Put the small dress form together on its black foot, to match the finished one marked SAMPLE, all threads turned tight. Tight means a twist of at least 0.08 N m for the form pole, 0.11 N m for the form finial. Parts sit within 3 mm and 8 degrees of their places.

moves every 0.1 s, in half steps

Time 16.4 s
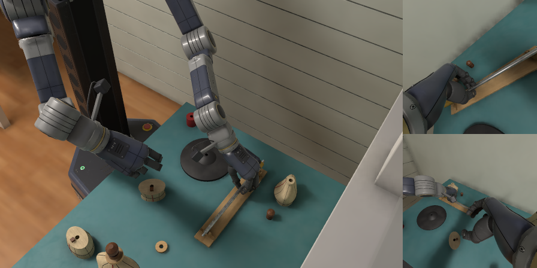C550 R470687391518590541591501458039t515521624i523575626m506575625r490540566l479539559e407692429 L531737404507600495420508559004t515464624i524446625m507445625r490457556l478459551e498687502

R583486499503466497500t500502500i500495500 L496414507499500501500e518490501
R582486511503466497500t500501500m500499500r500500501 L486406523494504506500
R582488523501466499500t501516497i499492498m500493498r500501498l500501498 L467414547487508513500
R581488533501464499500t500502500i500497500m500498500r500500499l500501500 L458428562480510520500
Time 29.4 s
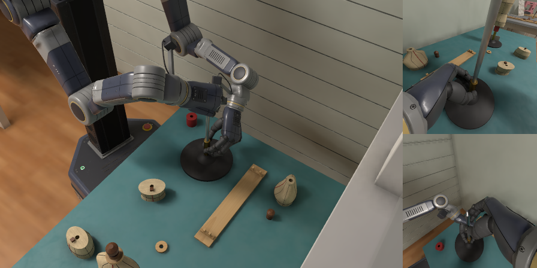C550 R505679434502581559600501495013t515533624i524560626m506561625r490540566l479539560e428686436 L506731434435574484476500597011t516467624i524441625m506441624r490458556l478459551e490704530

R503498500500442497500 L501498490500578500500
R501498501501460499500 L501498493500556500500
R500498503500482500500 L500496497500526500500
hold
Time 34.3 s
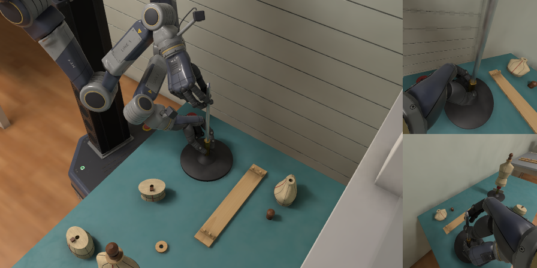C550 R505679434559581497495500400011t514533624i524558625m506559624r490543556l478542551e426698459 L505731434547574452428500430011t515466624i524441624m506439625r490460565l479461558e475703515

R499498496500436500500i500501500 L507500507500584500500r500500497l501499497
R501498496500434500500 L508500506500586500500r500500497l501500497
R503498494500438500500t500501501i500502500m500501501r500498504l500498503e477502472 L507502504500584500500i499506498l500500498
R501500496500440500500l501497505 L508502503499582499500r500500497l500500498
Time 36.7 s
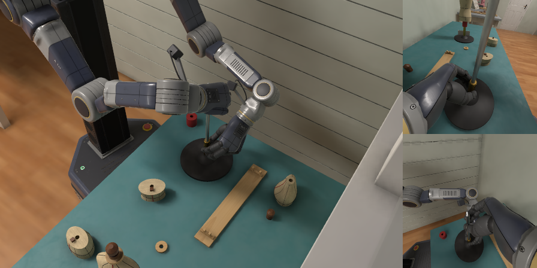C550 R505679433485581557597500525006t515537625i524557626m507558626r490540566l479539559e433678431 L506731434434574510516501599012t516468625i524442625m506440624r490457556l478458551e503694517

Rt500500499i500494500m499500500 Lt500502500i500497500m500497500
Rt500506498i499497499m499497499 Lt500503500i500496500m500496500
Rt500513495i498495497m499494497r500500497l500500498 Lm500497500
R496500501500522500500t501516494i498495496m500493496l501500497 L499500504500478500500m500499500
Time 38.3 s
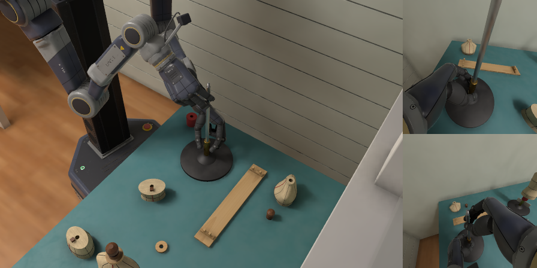C550 R505679434556581519533500405002t515539624i524554625m506557625r490541557l478541552e420700455 L505731435483574435403499524022t515472625i524435626m506435625r490460565l479461560e466709549

R497502506500572503500r499501499 L490500499501428499500
R497500503500562500500 L492500497501420499500
R497500500499532499500 L492500494501416499500
R496500499500510500500 L490498493501412499500
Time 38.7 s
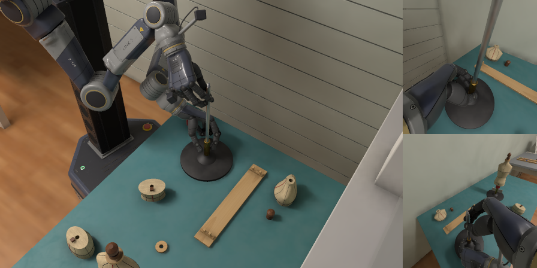C550 R505679435558581492487500401002t515539624i524554625m506556625r490542556l478542551e427697459 L505731435525574438407499462022t515472625i524435626m506435625r490460566l479461560e474708532

L490498493501412499500
L490496496501428501500e500454381
L493496499501462501500
hold
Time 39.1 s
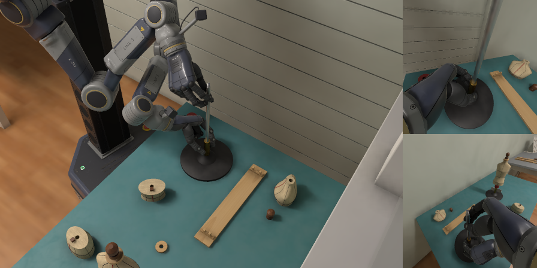C550 R505679435558581492486500401002t515539625i524554625m506556625r490542556l478542551e428697459 L505731435552574457437500423022t515472625i524435626m506435625r490460566l479461560e475700510

hold
hold
Rt500510497i499496499m500495498 L497500500t500494500i500506500m500505500
Rt500501500i500499500m500499500
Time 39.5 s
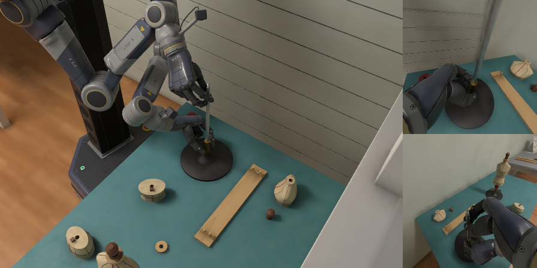C550 R505679435558581492486500401002t515538625i524554625m506556625r490542556l478542551e428697459 L505731435552574457437500423017t515470625i524438626m506437625r490460566l479461560e475700510

Rt500499500i500501500m500501500 Lt500494500i500507500m500505500
Rt500498500i500503500m500503500 L499500501i500505500m500505500
Rt500497500i500504500m500505500 Lt500493498i499504499m500503499r500500499l500500499
R499500499500494500500t500497499i500504499 L500500500500506500500t501487495i498507497m500505497r500500497l500500497
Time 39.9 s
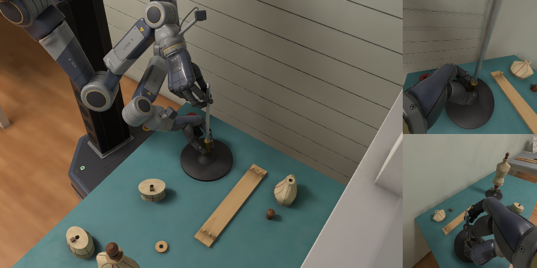C550 R504679434558581492486500401009t516535625i525557626m506559625r490542556l478542551e428697459 L505731435552574457437500423013t515468625i524441627m506440626r490460566l479461560e475700510

R500498497500472500500i500503500m500502500 L504502501500536500500t502481493i498509496m500507496l501500497
R499498496500448500500 L506502506500570500500r500500497
R499498496500436500500r500499502l500499501 L507502507500584500500t502483495r500500497l501499498
R501498496499434499500t499500500r500500503l501498503 L508502506500586500500l500500498
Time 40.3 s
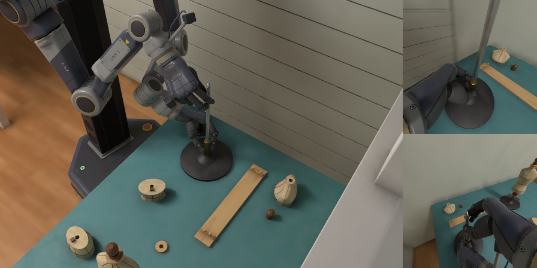C550 R504679434556581514525500403013t516533624i525560626m506561625r490541557l478541552e422700456 L505731435524575438407499463011t515466624i524441626m507440625r490460562l479460556e476707529

R501498496500438497500i499501500r500499504l500499503 L508502503500584500500r500500497l500500498
R500498494501442499500r500499506l501499505 L507502501500582500500t501483494r500500497l500500498
R501498493500446500500 L507500501499574499500
R501498496500452500500r500500504l501499504 L506500500497564497500r500499497l500499498
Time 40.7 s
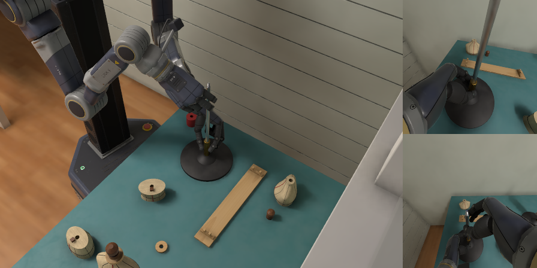C550 R505679434545581537563500422013t515533624i524561625m506561625r490540563l479540557e419700451 L505731435486575435402499520011t516466624i524441626m507440625r491460559l479460554e467710548

R501498499501456499500r500500502e500488469 L507500499499558499500
R501498499501456499500r500500502l500500502 L506500497499558499500
R501498496500456500500l500500501 L506500497499560499500t501484494r499499499l500499499
R503498497500456500500r500500501 L504500496500562500500
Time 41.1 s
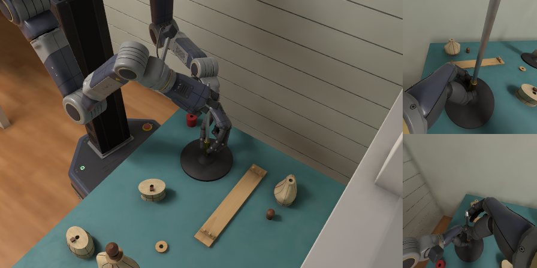C550 R505679433531581550585500447014t515533624i524561626m506561625r490540565l479539559e420697445 L506731435460575447420499560011t516466624i524441626m507440625r490459557l478459552e467710546

R504500499500448500500 L504500493500570500500
R504500499500440500500 L503500492500580500500t501483494r500498499l500500499
R504498499500438500500 L503500492499586501500
R504498499501438499500 L501500490499588501500
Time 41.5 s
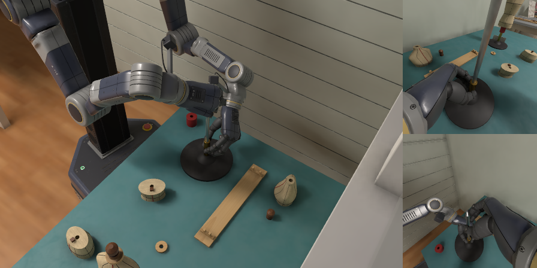C550 R505679433506581558599501489014t515533624i524561626m506561625r490540566l479539559e425689437 L506731434436574479468500595011t516467624i524442625m507441624r490457556l478459551e484707535

R504498501501438499500 L499500490499586499500
R504498501499440499500 L497500489499582499500
R501496501499460499500 L497498494500556500500
R499498501500484500500 L497498497501522499500
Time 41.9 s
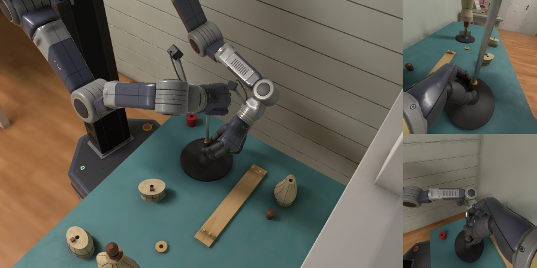C550 R506679433485581557597500525014t515533624i524561626m506561625r490540566l479539559e432678430 L506731434433574511516500599011t516467624i524442625m507441624r490457556l478459551e503694518

hold
hold
R499500501t500501500i500498500m501498500 L497498500500500500500t500484495i499507498m499505498
R500502500t500505500i500495500m501495500 Lt500493498i499503499m500502499
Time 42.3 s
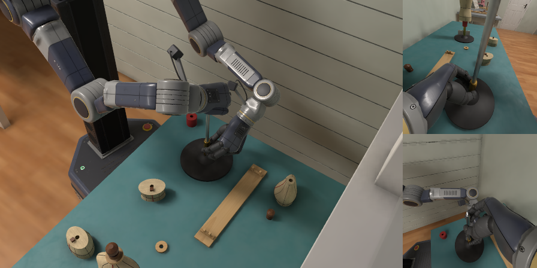C550 R506679433485581557597500525012t515533624i524560626m506560625r490540566l479539559e433678430 L506731434434574511517500599011t515467624i524442625m506441624r490457556l478459551e504694517

R497502500i500495500m500495500 Lt500501500i500499500m501500500
Rt500504500i500494500m500495500 Lt500502500i500498500m501498500
Rt500499500i500494500m500499500 Lt500502500i500497500m500497500
R499500501500506500500t500501499i500496499m500498499 L497500503500496500500t500503500i500496500m500496500
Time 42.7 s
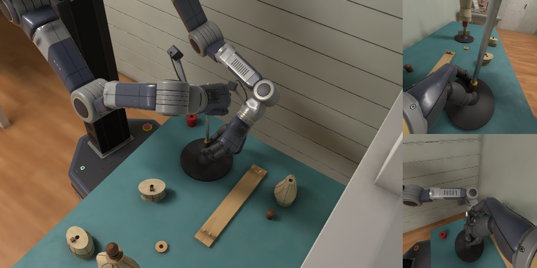C550 R506679433485581557597500525006t515535625i524554626m507557626r490540566l479539559e432678430 L506731434434574511516500599017t515471625i524439625m507439624r490457556l478459551e504694517

R494500500500532500500t501508497i499497498m499495497r500500499l500500499 L497500506501468499500
R489500500500562500500t501514496i498496498m499494497r500500497l501500497 L499500510501436499500i500497500m500498500
R486498503499580499500t501515496i498496498 L496498513500420500500i500497500r500501502l500501501
R489498503500584500500t502514495i498494497m500494497r500500497 L493498513500416500500i500498500m499499501r500502506l501502505
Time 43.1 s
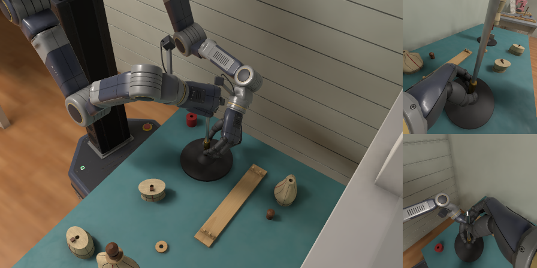C550 R505679434514581557597500477002t514539624i524555626m506557625r490540563l479539557e425689437 L506731434437575480469500595022t515472625i524435625m507436625r490458557l478459551e490704530

R492500503500584500500t503514495i498492497m500491496r500500497l501500498 L493500510500414500500r500502504
R493500504500584500500t503514495l501500498 L493500507500414500500t500499500r500502506
R492500506500578500500r500500497l500500498 L493498507500424500500m500499500r500501505l500500502
R493500504500568500500l500500498 L493498504499434499500l500500502
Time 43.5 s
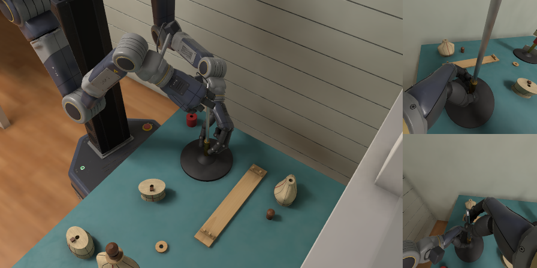C550 R505679434544581539567499426002t515539624i523555626m507557625r490540560l479539554e418699448 L506731435459575447420499561022t515472625i524435625m506435625r490460564l478461556e470710544

R496500504501560501500t502512496i499493497m499492496r500501497l500500498 L492500503499440499500
R496500504501558501500t502510497i499494498m499493497l500501498 L490500501500442500500r500500501l500500502
R496500504500558500500r500501498 L489500500500442500500r500500501
R497500506500558500500i499495498r500501498l500501499 L490500499500440500500
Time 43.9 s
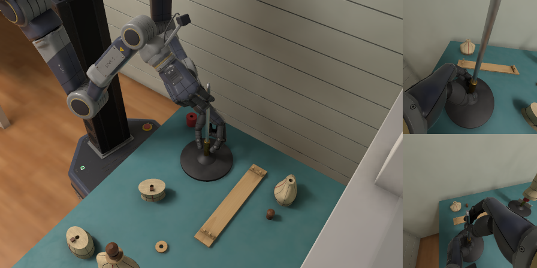C550 R505679434556581517529500404003t515538624i524554626m506556625r490541557l479540552e419700454 L505731435486574435402500521022t515471625i524435625m506434625r490460566l478461558e465709549

R496500507500566500500l500501499 L490500499501434501500l501500501
R497500508499574501500 L492500497501426499500
R497498506499554501500i498495498m500494497r499502499l500501499 L492500497501418499500
R499498501500522500500 L492498497501414499500
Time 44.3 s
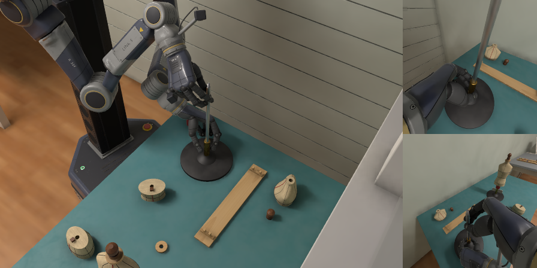C550 R505679435558581492487499401002t515538624i524554625m506556625r490543556l478541551e427697458 L505731435523574437406499465022t515471625i524435625m506434625r490460566l479461559e474709537

L490498496501412499500
L490496493501412499500
R497498500500500500500t502511496 L492496494503438500500
Rt502513495i499493497m499493497 L493496499503474503500
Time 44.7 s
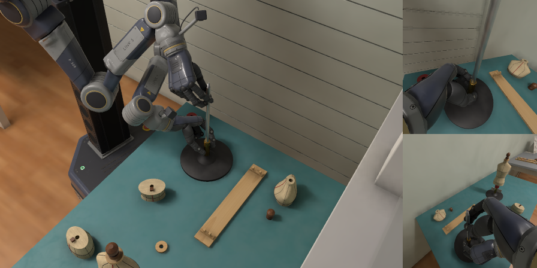C550 R505679434558581492487500401003t515538624i524554625m506556625r490543556l478542551e428697458 L505731434552574457436500423022t515471625i524435625m506434625r490460566l479461559e475701511

Rt502515495m499492497
Rt502516494i498492497
Rt502514495i498493498 Lt500498500i500502500m500502500
Rt501506498i499497499m500497498 L499500501t500494500i500505500m500505500
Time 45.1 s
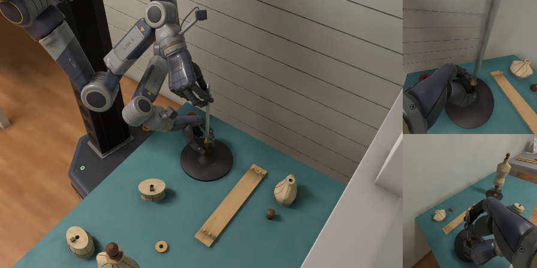C550 R505679435558581492487500401002t515538624i524554626m506556625r490543556l478542551e428697458 L505731435552574457436500423020t515470625i524436626m506435625r490460566l479461559e475700510

Rt500499500i501500500m500501500 L499502501i500505500m500505500
Rt500498500i500502500m500502500 Lt500495500i500506500m500505500
R497500500t500497500i500503500m500503500 Lt499500500i500506500m500501500
Rt500497500i500504500m500504500 Lt500495498i499502499m500502499
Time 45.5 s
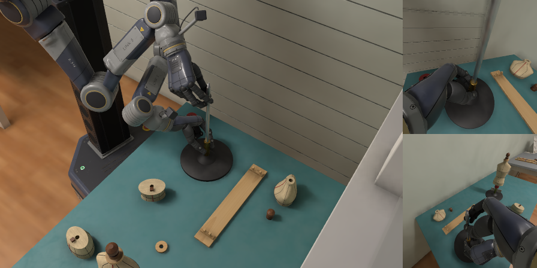C550 R504679434558581492487500401008t515535624i524557626m506558625r490543556l478542551e428697458 L505731435552574458436500423013t515468625i524440626m506439626r490460566l479461559e475700510

Rm500503500 Lt501488496i499505498m500505497r500500498l500500498
R499498499500480500500 L503502503500526500500t501483495i498506497m500508497r500500497
R499498496500454500500i499502500r500499502l500499501 L506502506500560500500t501487496i499506498m500506498l501500497
R499498496500440500500r500498506l501498505 L507500510500582500500t501487496i499506498m499506498r500500497
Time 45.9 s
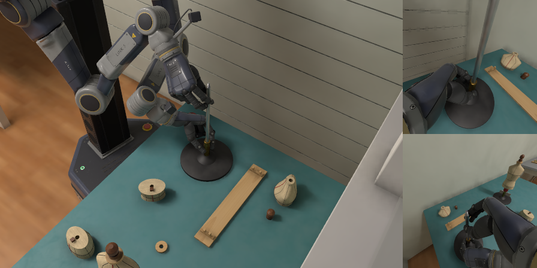C550 R504679434558581505509500400012t514533624i524560626m506561625r490543557l478541551e424699457 L505731435537575445417500444011t516466624i524440625m507439625r490460563l479461557e477704519

R500498497501436499500r500498504l501499504 L508502508500588500500t501485495i499507497m499507497r500500497l501499498
R501498496501436499500r500499507l501499503 L508502506499586499500t500483494i499508497m499508497r500500497l500500498
R501498493500440500500r500499505l501498503 L507502504499582499500m500507498r500500497l500500498
R500500494500444500500r500499505 L506500503499574499500r500500497l500500498
